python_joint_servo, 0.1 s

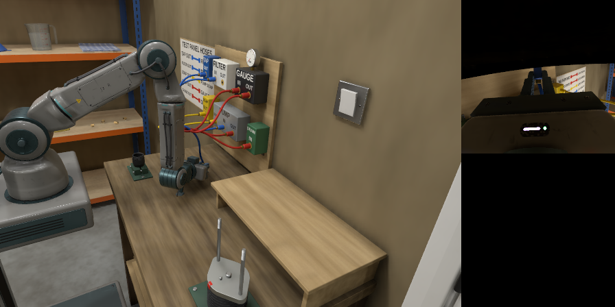R joints 9 56 -6 126 129 79 3, 582 42 36, 76 60 -27, -61 79 2, 15. Torso joints 516. Camera 127 -888 582, 47 77 -43, 86 -51 5
arm.servo_j([0.150, 0.982, -0.108, 2.190, 2.255, 1.384, 0.054])
arm.gripper.move(0.015)
torso.move(0.516)

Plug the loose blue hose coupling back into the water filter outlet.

arm.servo_j([0.163, 0.985, -0.128, 2.207, 2.191, 1.429, 0.010])
arm.gripper.move(0.000)
